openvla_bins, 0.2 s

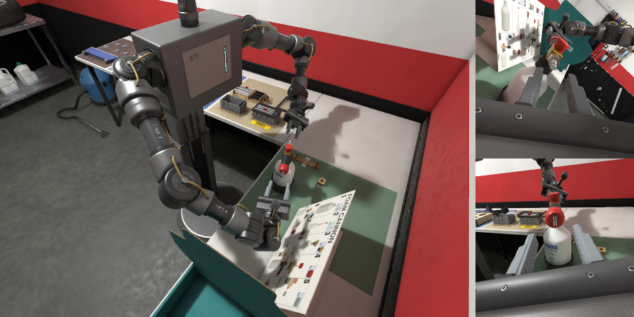R 151 100 843, 32 -71 62, 93 12 -34, 52. L 243 -112 1027, -31 72 -62, -87 -48 -12, 34. Base. Camera 907, -1 -68 -73

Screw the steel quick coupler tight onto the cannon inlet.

done
